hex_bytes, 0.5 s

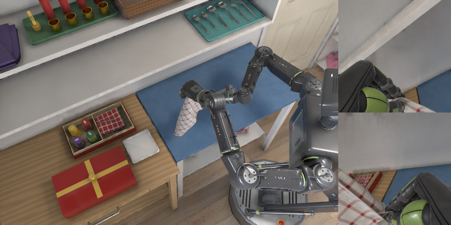R 122 1195 805, -75 51 -43, -50 -1 86, 0, tips 14 40 125, 22 49 125, 4 49 126, -13 47 122, -27 49 109. L 54 1018 754, -22 92 31, 55 38 -74, 0, tips 15 -37 126, 23 -49 125, 4 -48 126, -12 -47 122, -28 -49 109. Base. Camera 2206, -3 84 54, 100 4 0

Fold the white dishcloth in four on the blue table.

7FD7F48207FA819831FFC8008008008008008008008008008008008008008008008067ED7FD7F4811836FFF800800800800800800800800800800800800800800800800800800
